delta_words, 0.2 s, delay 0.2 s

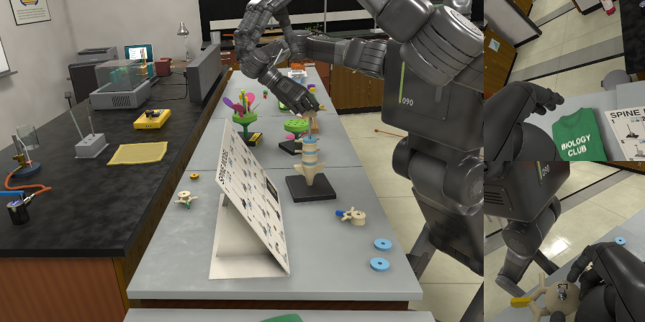R 189 355 1167, 54 77 34, 47 5 -88, 24, tips 18 20 107, 17 73 107, 7 45 63, -10 43 56, -22 42 51. L 43 116 780, 0 100 0, 91 0 42, 96, tips 15 12 123, 21 -106 124, 4 -106 125, -13 -107 122, -28 -104 102. Base. Camera 638, -3 40 91, 100 7 0

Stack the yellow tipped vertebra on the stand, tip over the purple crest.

R right 1 down 68 close 15t499510497i502491497m500500500r500500500l500500501 L right 0
